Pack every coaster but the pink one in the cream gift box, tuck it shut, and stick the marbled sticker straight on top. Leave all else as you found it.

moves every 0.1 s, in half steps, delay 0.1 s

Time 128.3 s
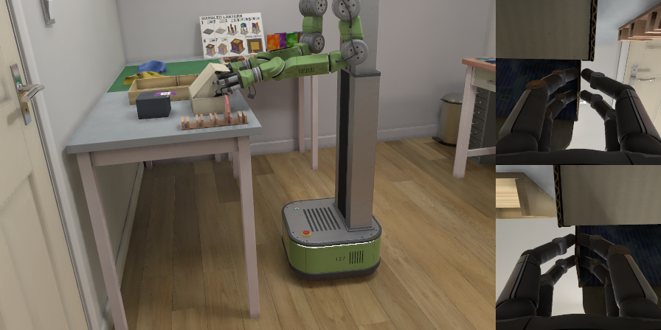C522 R453591731403520484517501401000t518490644i518505645m482506644r482492646e574568789 L466590678403519485515499401003t518511646i518492646m482491647r482510646e604563678

L563486474494490481500t500505501i500490501
Rt500507497i500483491m500487493 L555490451492484467500t500504501i500492501
L545492434491480454500m500497501r500503501
L525484434496482448500r500502500
L503472445501486444500
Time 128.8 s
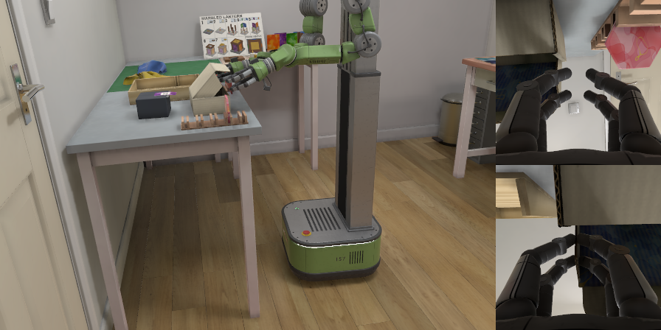C522 R454591731403520484517501401000t518490645i518505645m482506644r482492646e574568789 L481588667414543473525488404019t518518647i518483647m482482646r482517647e610558681

L475456462508492444500
L455442477515496445500
L440438491520500445500
L432442502524502446500
L426452518527502448500
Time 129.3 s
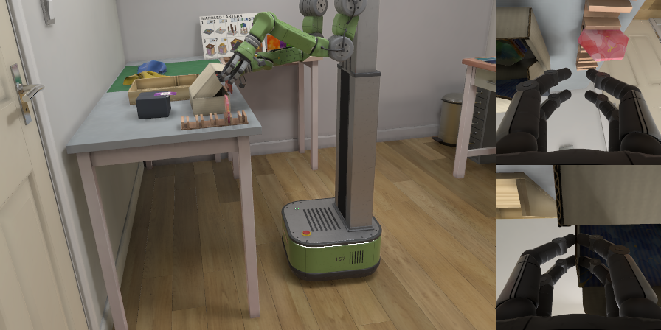C522 R454591731403520484517501401000t518490645i518505645m482506644r482492646e574568789 L473577660446581477521487403019t518518647i518482647m482482647r482518646e570560682

L420464536529502449500
L417476556531502453500
L422486574532504459500
L432502594529504469500
L444514608527502480500
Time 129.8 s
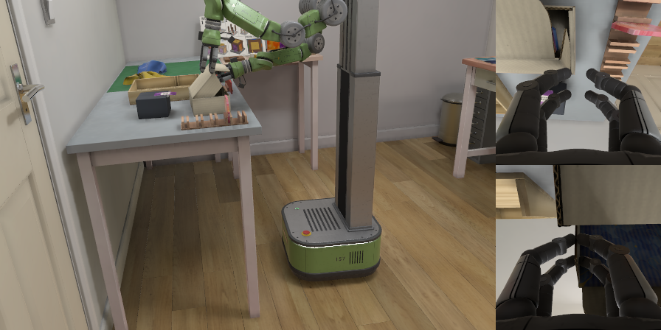C522 R453591731403520484517501401000t518490645i518504645m482506644r482492646e574568789 L452572675484599503517506402019t518518647i518482647m482482647r482518646e531539679

L451522615525502486500
L458524610520502490500
L471526588515502493500
L487528562512500497500
L505530538
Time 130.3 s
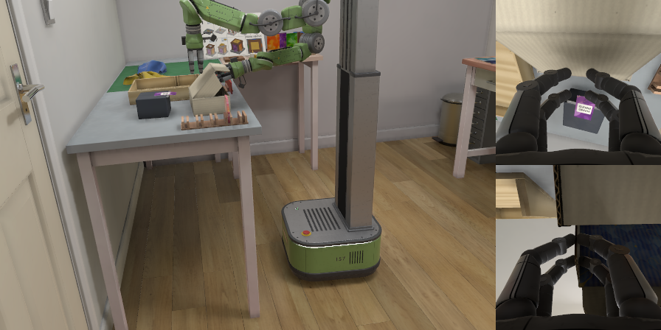C522 R454591731403520484517501401000t518490645i518505645m482506644r482492646e574568789 L441577701496598520517520404019t518518647i518482647m482482647r482518646e519534685

L512526521
L511518508
hold
hold
hold
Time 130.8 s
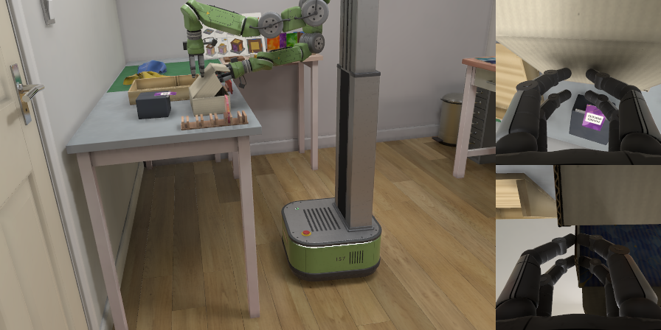C522 R454591731403520484517501401000t518490645i518504645m482506644r482492646e574568789 L442581705496597522517523404019t518517646i518482647m482482647r482518646e520536686

Rt500503499i500491496m500493497r500510496
R503496500t500499500i500499500m500499500r500501500 Lt501501501
R504496501i500501500m500501500r500499500
Rt500499500i500502500m500502500r500499500 Lt501502501
R504498501t500499499r500499499 L506504502
R509498501t500499500
R528494506
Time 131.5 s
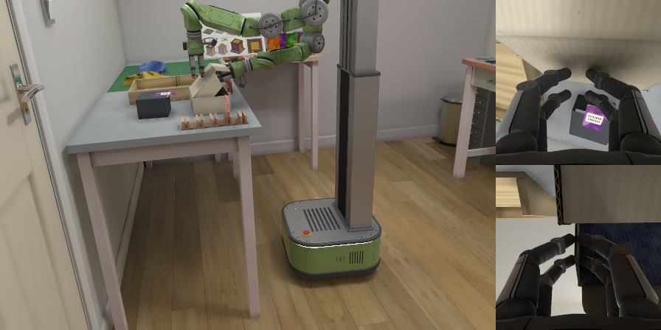C522 R454591731403519484517501401003t518488645i518507646m482508645r482489647e575567789 L442581705496597522518523404019t519518647i518482647m482482647r482518646e521536686

R547490510
R559488508507498497500t500502500
R561488507516496495500
R558488502531492488500t500500501i500506501m500503501r500497501
R553490499542488483500t500498501i500507501m500505501 Lt500502501
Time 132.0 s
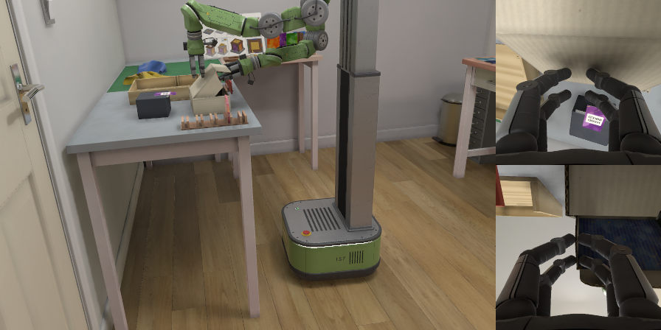C522 R467588733404524483519509402002t518489645i518507645m482508645r482489646e581564799 L442581705496597522517523404019t519518647i518482647m482482647r482518646e521536686

R551492495547484480500m500505502
R551492495548482478500t500498501r500498500
R544488490547480480500m500502501 Lt499502500
R535484486546478481500i500501500
R519478477546476484500t500499500m500501500
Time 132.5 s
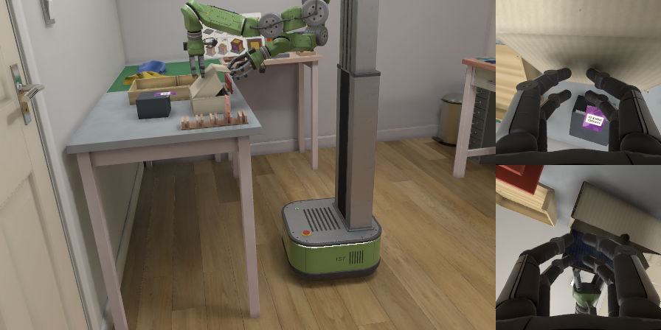C522 R480587732414548484538542418011t518486646i518514646m482514647r482486647e580560802 L443582705496597522518523404020t518518647i518482647m482482647r482518646e521536686

R506472467548474485500
R500470463545472486500
R500470463545470486500 Lt501501501
R499468464545468486500 L504500501
R499468464542466486500 L506500502
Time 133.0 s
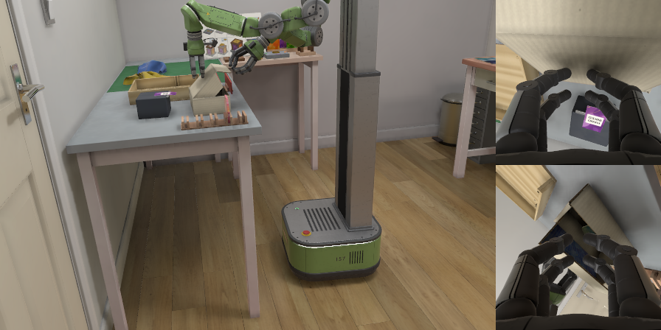C522 R481580723425565488562563452013t518485646i518514646m482514647r482485647e571560790 L442582705496597522518523404020t518519647i518482647m482482647r482518646e521536686

R496474468537468487500 L508502503
R492480470533470489500 L508502503
R488486472526474492500 L508502503t501500500
R486494475521476495500e475482467 L506502502e500504500
R482498477518478496500 L506502502
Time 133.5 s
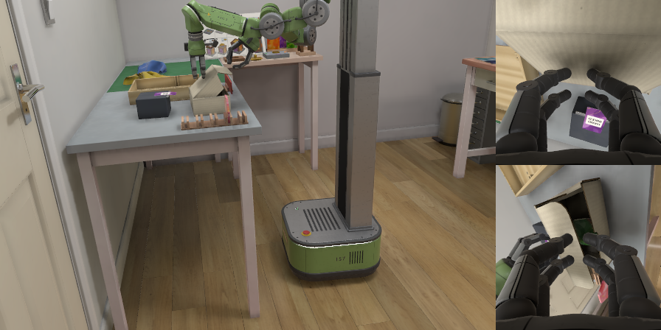C522 R479575715435575490576564490013t518485646i518514646m482514647r482485647e562556778 L443582706496597522517523404020t518519647i518482647m482482647r482518646e522537686

R479500478517478497500
R482502477517478497500
R484500481514482498500
R493498490508490499500 Lt500499499
hold
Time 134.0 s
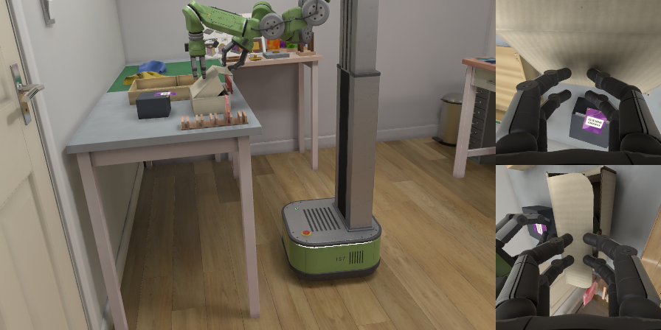C522 R474576709439579490578561513013t518485646i518514646m482514647r482485647e557554772 L444583706496597522517523404020t519519647i518482647m482482647r482518646e522537686

hold
hold
R502500501
hold
L501500498t500500501
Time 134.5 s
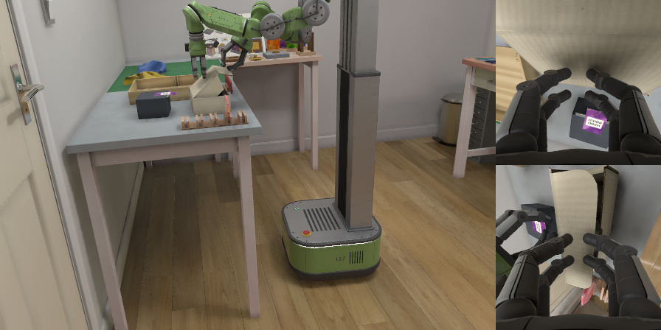C522 R474576709439579490578561514013t518485646i518514646m482514647r482485647e557554772 L444583706496597522517523404019t519518646i518482647m482482647r482518646e522537686

hold
hold
hold
R502506501t500502500i500497500m500497500r500503500 Lt500502500
R502514501i500498499m500498499r500503499 L506500502
R500520500499500502500t500506498i500491497m500491497r500509497
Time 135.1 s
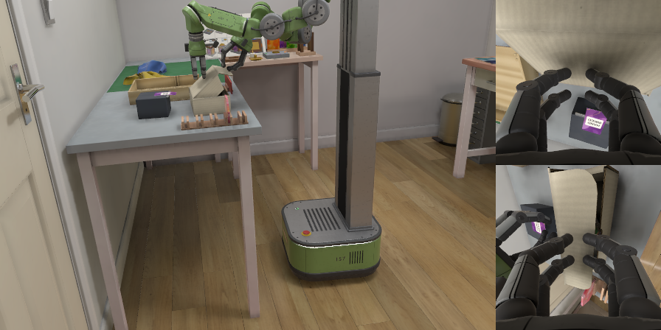C522 R474577709440579490578561514010t518487646i518513646m482513646r482487647e557554772 L444583706496597522518523404019t518517646i518482647m482482647r482518646e522537686

R500522500498500503500t500503500i500497500m500497500r500503500
R500524500498500506500t500503498i500495498m500495498r500506498 L504502501
R500526500498500506500t500507497i500490496m500490496r500511495 L506502502
R500526500498500506500t500512494i500484492m500484492r500517491 L506502502
R497522500500500507500t500510496r500515493 L506502502t501502501
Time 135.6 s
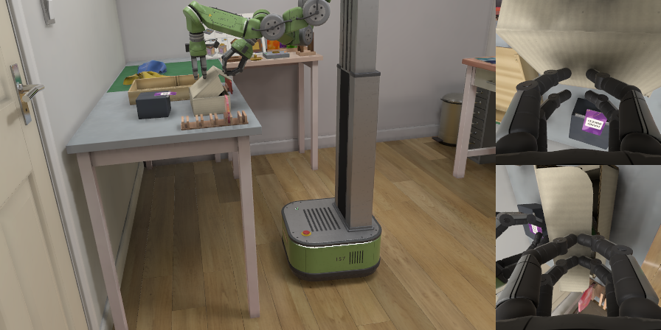C522 R473584709436576488575565513000t518493644i518505643m482506644r482494644e559557774 L444583706496597522517523404019t518518646i518482647m482482647r482518646e523538686

R497522500500500507500t500507497i500489495m500488495r500512495 L504502501
R496520499498500506500t500496502i500504502m500504502r500497502 L504500501
R497520500497500508500t500501500i500497499m500496499r500504498 L504502501
R496516499499498509500t500497502i500505503m500504502r500496502 L504502501
R497516500499498509500t500500501i500499500m500498499r500503499 L504502501
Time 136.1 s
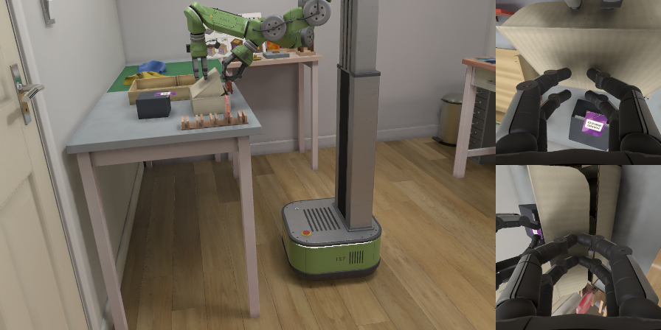C522 R472589709431572488570570513000t518493645i518506645m482507645r482493645e561559776 L445584706496597522517523404020t519519647i518482647m482482647r482518646e523539686

R496514499498500506500t500504499i500493497m500492497r500508497 L504502501t500501501
R498510499t500497502i500502501m500502501r500498501
Lt499500500
Rt500496502
R500500500m500502501
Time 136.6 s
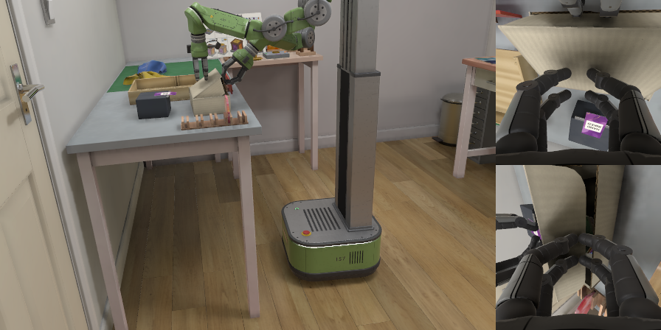C522 R471591709429570487569572512001t518492646i518509646m482509646r482492646e561559777 L446584706496597522517523404020t518519647i518482647m482482647r482518646e524539686

Rt500496502r500498501
Ri500501500r500497501
Rt500496502
hold
Rt500496501
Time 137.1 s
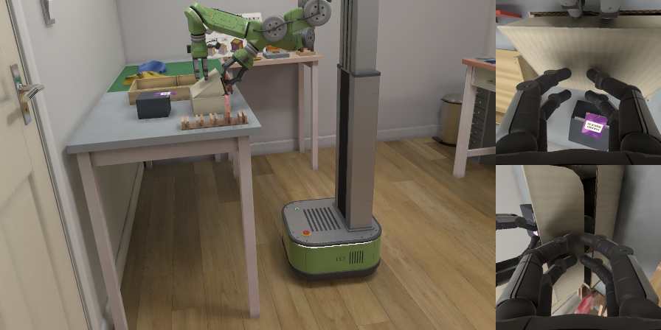C522 R471591709429570487569572512003t518491647i518510646m482510647r482490647e561559777 L446584706496597522518523404020t518518647i518482647m482482647r482518646e524539686

hold
R502504501500500503500t500496501 L504502501t501500500
R502510501499498504500 L506506502
R503514502499498504500 L508508503
R503514502499500504500r500501500 L509510501
R503510502499500504500 L509510501
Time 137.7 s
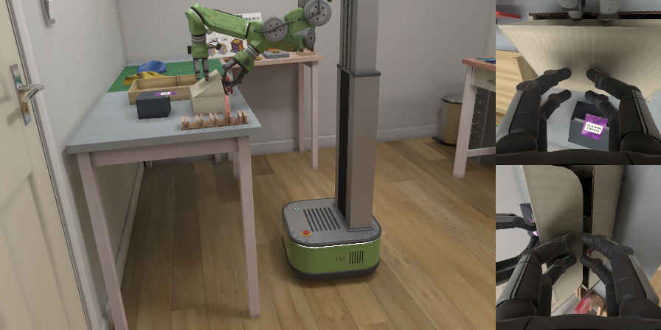C522 R471594709427567487566574512004t518490646i518510646m482510647r482489647e563560779 L446586706496597522517523404019t518518647i518482647m482482647r482518646e525540686

R503506502498500506500 L510510503
R504504501498500506500 L510512503
R507502500499500504500 L510514503
Rt500496502
hold
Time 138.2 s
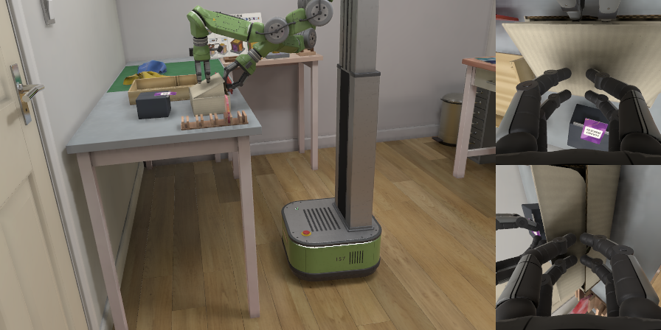C522 R472595709425565486564576512003t518490646i518510646m482510647r482490647e564561780 L448588706496597522517523404019t518517646i518482647m482482647r482518646e526541686

hold
Lt501502500
Rt500493502i500503500m500503500r500497500 L506504502t500498500i500503500m500503500r500498500
R503500502t500487502i500507500m500507500r500493500 L508508503t500496500i500505500m500506500r500496500
R508500503t500486501r500493500 L510512503t500497501i500505500r500496500
R514498505t500486501 L512518504t500497501r500496500
R520496507t500489501 L512524504t501499500i500504499m500504498r500497499
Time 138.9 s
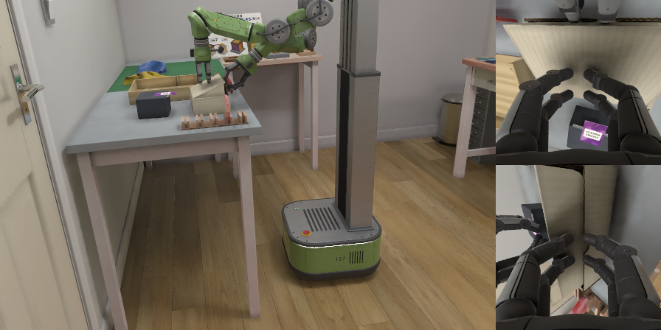C522 R474595709425565486564576512016t518484646i518516646m482516647r482485647e565561781 L449589706496597522517522404011t518513646i518487647m482487647r482515646e527542686

R525492506 L512526504t501495498i500510496m500511496r500490497
R527486507t500497501 L510524503500498500500t501490496i500516493m500516493r500484494
R525486510t500505500 L509522504i500515494m500514494r500486494
R519486511t500508499 L509520504t500504503i500493503m500493503r500505503
R513488509 L509518501t500505503r500505503
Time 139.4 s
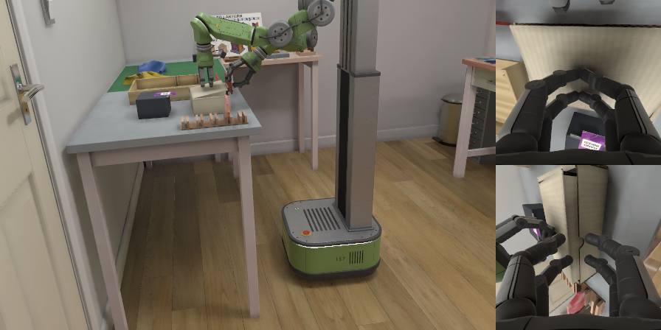C522 R479593711425565486564576512023t518478648i518517646m482517647r482483647e567560786 L451595707496597522518523404000t519507644i518495644m482495644r482507644e530545686

R508488506 L507518500r500505502
R506488502 L507516500t500505502i500497501m500497501
R501486498500500497500 L507508497t500505502
R497482498501500496500 L501488488t500505502r500503501
R490478497501500496500 L493468473502500501500t500505502
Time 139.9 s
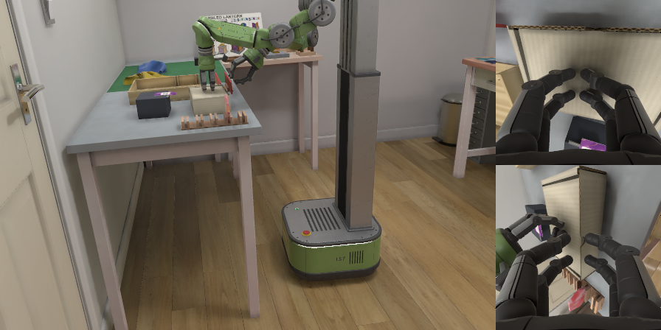C522 R480589712426566486565575512018t518482647i518517646m482517647r482483647e567559785 L452598707496597522518523404006t518510646i518488646m482488647r482510646e531546686

R481474496502500494500 L488454442510504503500t500502500
R467474494503500492500 L492454415521508505500t500499499
R446486483502502494500 L499464396529510508500t500498499
R423500474501504496500 L504476392532510511500
R402508469500506497500 L504484412527508510500
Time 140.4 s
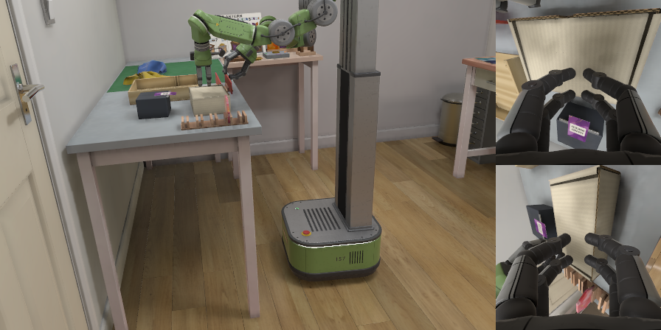C522 R471585710430570488569572512018t518483647i518517646m482517647r482483647e559558775 L450588688493592538511538408008t518513647i518488647m482488647r482512646e530543674

R389510466501508498500 L505490439520506507500r500499500
R384510466501508498500 L504494471509504504500
R383508467498508499500
R389510472498506499500 L502498504500500500500
R402514476498506499500
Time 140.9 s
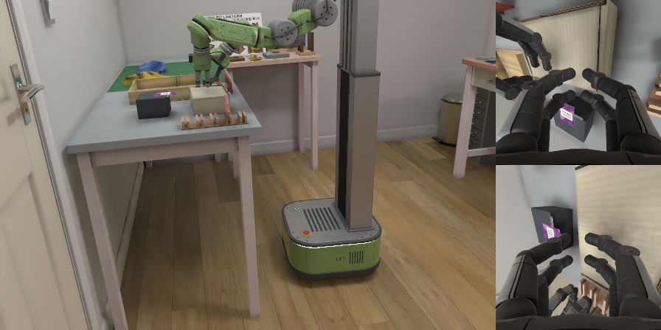C522 R441588701431572493571570508018t518483647i518517646m482517647r482483647e538553756 L450586677490586549506550414008t518512647i518488647m482488647r482512646e530542669

R424520482
R445522490
R472516497
hold
hold
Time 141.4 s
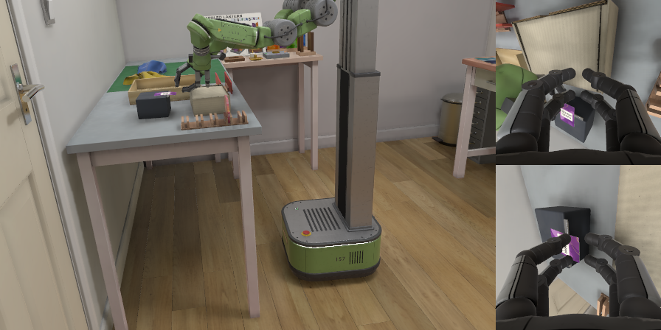C522 R425593697431572494572569506018t518483647i518517646m482517647r482483647e528548751 L450586677490586550506550414008t518512647i518488647m482488647r482512646e530542669

hold
hold
hold
R502500501
R502502501
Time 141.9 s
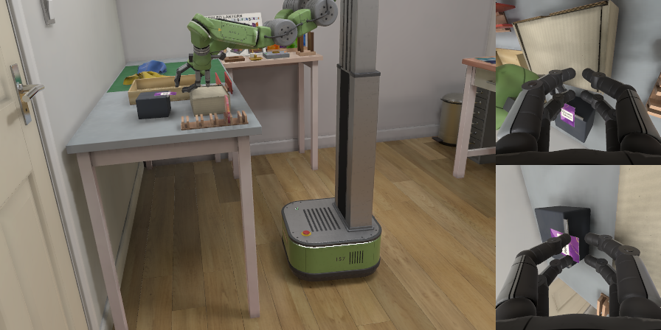C522 R425593697431572494572569506018t518483647i518517646m482517647r482483647e528548751 L450586677490586550506550414008t518512647i518488647m482488647r482512646e530542669

hold
hold
hold
R492510501t500505500i500495500m500495500r500505500
R480522498500502500500
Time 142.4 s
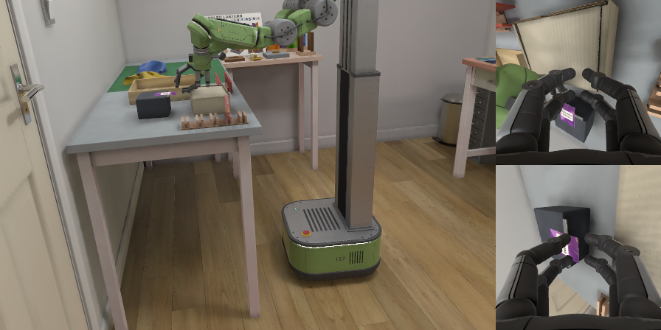C522 R424594697431572494572569506016t518484647i518516646m482516647r482484647e527548750 L450586677490586549506550414008t518512647i518488647m482488647r482512646e530542669

R474520498t500505500m500495500r500505500
R477510501t500505500i500495500m500495500r500505500
R486502502t500505500i500495500m500495500r500505500
R493496503t500505500i500495500m500495500r500505500
R499494502t500505500i500495500m500498499r500499500
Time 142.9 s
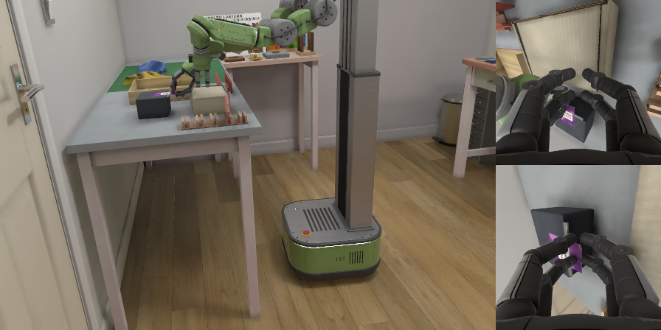C522 R419597696431572495572569505001t518492647i518509647m482512648r482491647e523546748 L450586677490586550506550414008t518512647i518488647m482488647r482512646e530542669

Rt500501500i500499500m500496498r500502499
R500498503t500503498i500495497m500491496r500507497
R500494503t500506497i500490495m500487495r500512495
R508482503501500506500t500509495i500486493m500484493r500516493
R516466505499500512500t500502499i500496499m500494498r500506498
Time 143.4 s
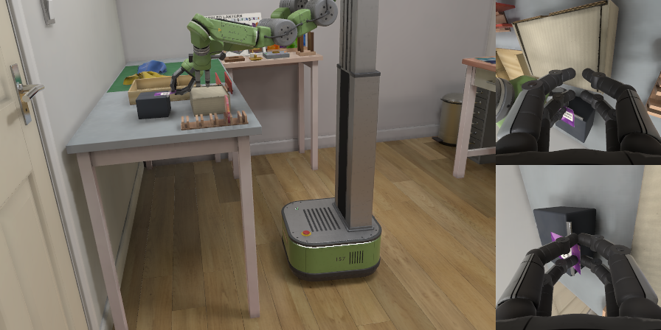C522 R419595696430571495571571506000t518494646i518506646m482506646r482492646e524546748 L450586677490586550506550414008t518512647i518488647m482488647r482512646e530542669

R533448506499500519500t500501499i500498499m500497499r500505498
R547432510498498523500t500500499
R575444522498496523500t500501499m500498499
R596464538497492518500m500498499
R611484548498490513500
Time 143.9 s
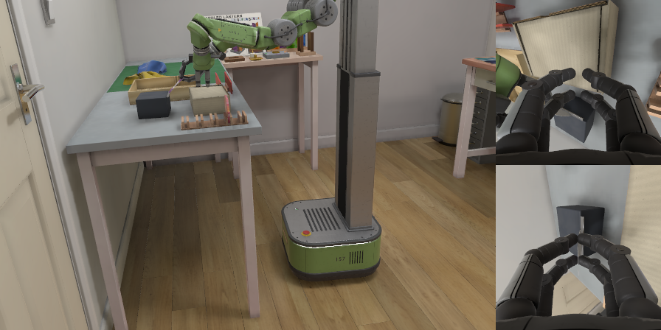C522 R434582700419558491558582506000t518493646i518506646m482506645r482493646e541555759 L450586677490586550506550414008t518512647i518488647m482488647r482512646e530542669

R612490549499490509500t500502499
R596496542500492507500
R568496529501494506500
R535498516500496503500
R514500505
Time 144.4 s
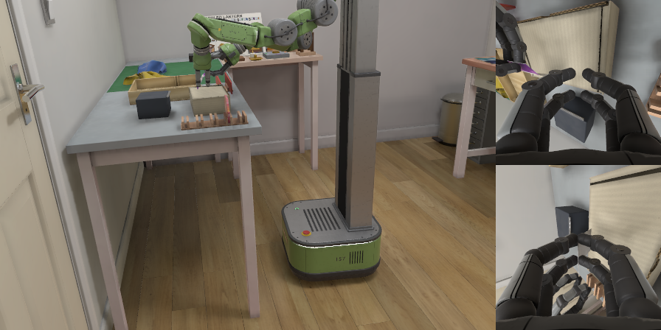C522 R455580709417553485552585510000t518493646i518506646m482506645r482493646e558560775 L450586677490586549506550414008t518512647i518488647m482488647r482512646e529542669

hold
hold
hold
hold
hold
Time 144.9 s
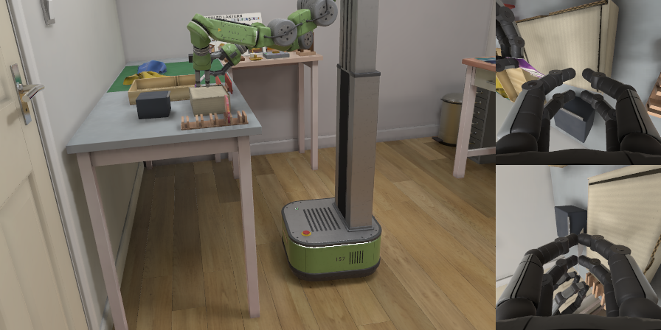C522 R455580709417553485552585510000t518493646i518506646m482506645r482493646e559560775 L450586677490586549506550414008t518512647i518488647m482488647r482512646e529542669

hold
hold
hold
hold
R506510502 L489504522499500504500
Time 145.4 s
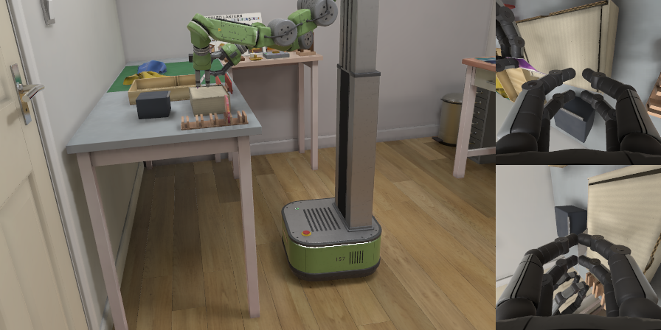C522 R455580709417553485552585510000t518493646i518506646m482506645r482493646e559560775 L450586677490586549506550414008t518512647i518488647m482488647r482512646e529542669

R512522504500498500500 L477510545499500512500
R514530505 L471514558498500513500
R515532506500498497500 L468514561498500513500
R516536505501500491500 L465514561498500516500
R518540506502500487500 L468516561498500516500
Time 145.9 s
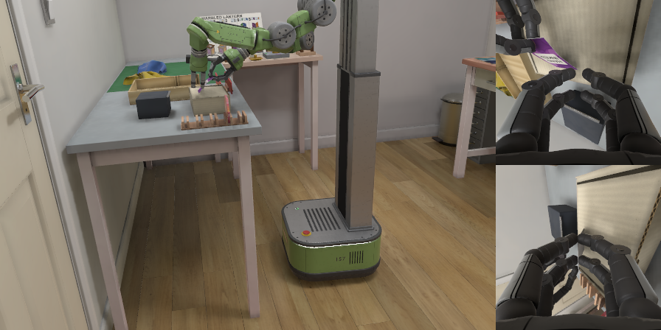C522 R458588710418556484555583511000t518493646i518506646m482506645r482493646e561561777 L442590691481585548500549413008t518512647i518488647m482488647r482512646e529546674

R518538503503500485500 L482518559
R516532505505500484500 L494520553499500504500
R510516503501500488500 L501524540500500503500
L504524525e506516509
R502500501 L506518512e505514504
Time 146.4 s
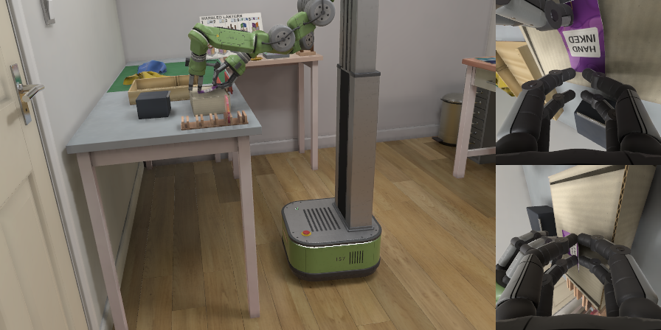C522 R461595710425564485563577512000t518493646i518506646m482506646r482493646e560562776 L439595702477585548498549413006t518511646i518488647m482488647r482512646e530549679

Re497496498 L508514506e506514502
R500498500 L518510506t500504502e516514502
R499500502 L531510508e528514503
L539508508t501507503e534514505
R500498500 L537508507t501509504e529512504
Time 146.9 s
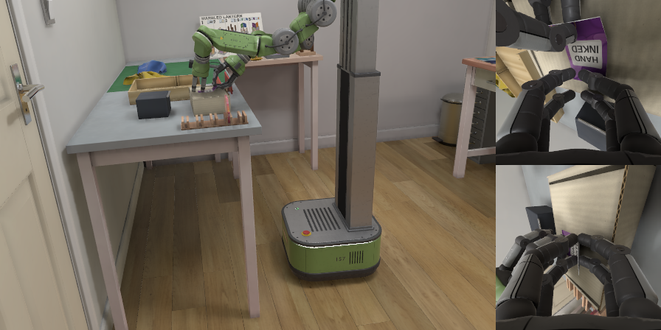C522 R460595710425564485563577512000t518493646i518506646m482506646r482493646e560561776 L443597704477585548498549413002t518507644i518488647m482488647r482512646e535552680

R500498500 L524506505t501510504e518508503
Lt501511505e507504500
Lt501512505
L507508500t501512505
Lt501513505
